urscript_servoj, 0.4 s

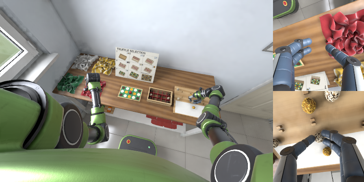R joints 27 33 45 37 -93 67, 596 -403 838, 0 0 -100, -11 -99 0, 15, tips 0 -16 145, 12 14 146, -12 16 147. L joints 26 1 108 -26 -78 -140, 453 450 942, 0 0 -100, 39 92 0, 32, tips 0 25 145, 12 -24 146, -12 -24 147. Torso joints 720. Base. Camera 99 15 1709, 48 12 -87, 23 -97 0
servoj([0.4645, 0.5783, 0.7864, 0.6525, -1.6272, 1.1663]) # right
rq_move(226) # right
set_thumb([0.000, -0.016, 0.145]) # right
set_index([0.012, 0.014, 0.146]) # right
set_middle([-0.012, 0.016, 0.147]) # right
servoj([0.4482, 0.0171, 1.8934, -0.4489, -1.3685, -2.4478]) # left
rq_move(191) # left
set_thumb([0.000, 0.025, 0.145]) # left
set_index([0.012, -0.024, 0.146]) # left
set_middle([-0.012, -0.024, 0.147]) # left
set_torso([0.720])
set_base([0.000, 0.000, 0.0000])

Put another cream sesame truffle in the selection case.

servoj([0.4054, 0.4541, 1.1395, 0.6725, -1.7887, 1.3343]) # right
rq_move(255) # right
set_thumb([0.000, -0.009, 0.143]) # right
set_index([0.012, 0.010, 0.144]) # right
set_middle([-0.012, 0.009, 0.144]) # right
set_index([0.012, -0.023, 0.146]) # left
set_base([0.000, 0.000, 0.0002])
